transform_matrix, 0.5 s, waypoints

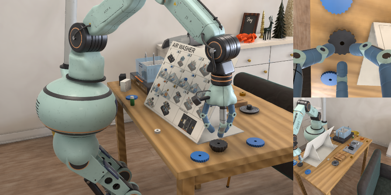R 268 -536 68, 0 1 -100, 33 94 0, 27, tips 0 -21 147, 18 11 146, -18 11 147. Base. Camera -198 -1307 496, 28 90 -34, 95 -31 -4
matrix: -0.943 0.332 -0.003 0.268 0.332 0.943 0.005 -0.536 0.005 0.004 -1.000 0.068; gripper: 0.027; thumb: 0.000 -0.021 0.147; index: 0.018 0.011 0.146; middle: -0.018 0.011 0.147
base: 0.000 0.000 0.000

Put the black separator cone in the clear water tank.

matrix: -0.943 0.332 -0.003 0.268 0.332 0.943 0.003 -0.536 0.004 0.002 -1.000 0.053; gripper: 0.061; thumb: 0.000 -0.040 0.147; index: 0.035 0.020 0.146; middle: -0.035 0.020 0.147
